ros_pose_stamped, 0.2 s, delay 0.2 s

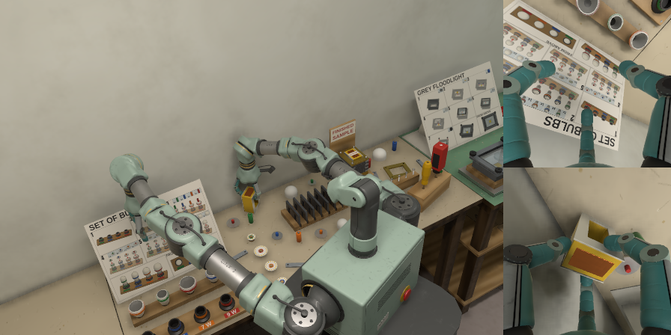R 693 -246 83, 8 -3 -100, -27 96 -5, 46, tips 0 -30 145, 28 15 145, -28 15 146. L 670 214 297, 0 0 -100, -65 76 0, 84, tips 0 50 147, 43 -25 146, -43 -25 146. Base. Camera -370 657 1344, 58 -51 -63, -72 -68 -12
right_pose: {position: {x: 0.6926, y: -0.2461, z: 0.0826}, orientation: {x: -0.140, y: 0.989, z: -0.020, w: 0.037}}
right_gripper: {position: 0.0461}
right_thumb: {thumb_x: 0.0000, thumb_y: -0.0296, thumb_z: 0.1451}
right_index: {index_x: 0.0276, index_y: 0.0151, index_z: 0.1454}
right_middle: {middle_x: -0.0283, middle_y: 0.0153, middle_z: 0.1461}
left_pose: {position: {x: 0.6697, y: 0.2143, z: 0.2970}, orientation: {x: 0.348, y: -0.937, z: 0.001, w: 0.002}}
left_gripper: {position: 0.0844}
left_thumb: {thumb_x: 0.0000, thumb_y: 0.0502, thumb_z: 0.1466}
left_index: {index_x: 0.0434, index_y: -0.0252, index_z: 0.1462}
left_middle: {middle_x: -0.0434, middle_y: -0.0252, middle_z: 0.1462}
base: {forward: 0.0000, left: 0.0000, turn_left: 0.000}

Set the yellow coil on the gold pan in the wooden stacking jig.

right_pose: {position: {x: 0.6517, y: -0.2690, z: 0.1579}, orientation: {x: -0.178, y: 0.983, z: -0.019, w: 0.038}}
right_gripper: {position: 0.0315}
right_thumb: {thumb_x: 0.0000, thumb_y: -0.0014, thumb_z: 0.1313}
right_index: {index_x: -0.0111, index_y: -0.0003, index_z: 0.1223}
right_middle: {middle_x: 0.0118, middle_y: -0.0076, middle_z: 0.1194}
left_pose: {position: {x: 0.6700, y: 0.2146, z: 0.2973}, orientation: {x: 0.348, y: -0.937, z: 0.001, w: 0.002}}
left_gripper: {position: 0.0848}
left_index: {index_x: 0.0428, index_y: -0.0249, index_z: 0.1462}
left_middle: {middle_x: -0.0428, middle_y: -0.0249, middle_z: 0.1462}
base: {forward: 0.0001, left: 0.0002, turn_left: 0.000}
